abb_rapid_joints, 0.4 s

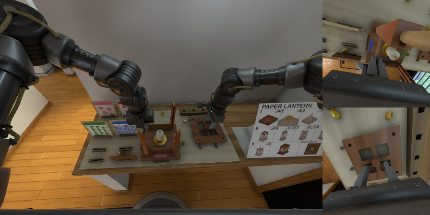R joints 101 33 -124 101 -61 4 62, 521 -279 94, 0 0 -100, 100 7 0, 44. L joints 111 12 -119 118 -55 6 16, 433 73 170, 0 -8 -100, 5 -100 8, 5. Torso joints 698. Base. Head 0 48. Camera 128 -8 657, 67 0 -74, 0 -100 -1
T_ROB_R: MoveAbsJ [100.6,32.5,-123.9,100.7,-60.9,3.6,62.3], vmax, fine, tool0;
T_ROB_R: g_MoveTo 44.4;
T_ROB_L: MoveAbsJ [110.6,11.6,-118.6,118.0,-54.7,6.0,16.3], vmax, fine, tool0;
T_ROB_L: g_MoveTo 5.4;
Set_torso [697.9];
Set_base [0.0,0.0,0.0];
Set_head [0.0,47.9];

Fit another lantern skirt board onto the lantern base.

T_ROB_R: MoveAbsJ [100.6,32.6,-123.9,100.7,-60.9,3.7,62.3], vmax, fine, tool0;
T_ROB_L: MoveAbsJ [103.5,12.9,-122.1,116.4,-50.1,-1.8,12.1], vmax, fine, tool0;
T_ROB_L: g_MoveTo 6.9;
Set_base [0.1,0.0,0.0];
